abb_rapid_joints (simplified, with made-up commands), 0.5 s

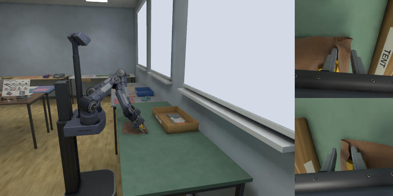R joints -50 83 -62 120 -32 -42 -20, 517 -167 28, 64 0 -77, -77 -1 -64, 31. L joints -10 59 8 113 51 -42 -137, 517 65 26, 61 1 -79, 79 1 61, 29. Torso joints 596. Base. Camera 260 -1587 688, 19 95 -25, 98 -19 0
T_ROB_R: MoveAbsJ [-50.2,83.0,-62.5,119.6,-32.1,-41.8,-19.7], v10, fine, tool0;
T_ROB_R: g_MoveTo 31.2;
T_ROB_L: MoveAbsJ [-10.0,59.4,8.5,112.8,50.8,-41.6,-137.3], v10, fine, tool0;
T_ROB_L: g_MoveTo 29.3;
Set_torso [595.7];
Set_base [0.0,0.0,0.0];

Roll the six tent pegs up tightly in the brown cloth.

T_ROB_R: MoveAbsJ [-49.4,82.6,-62.3,117.7,-33.1,-40.5,-19.2], v20, fine, tool0;
T_ROB_L: MoveAbsJ [-10.1,59.6,7.9,110.9,51.8,-40.2,-138.8], v20, fine, tool0;
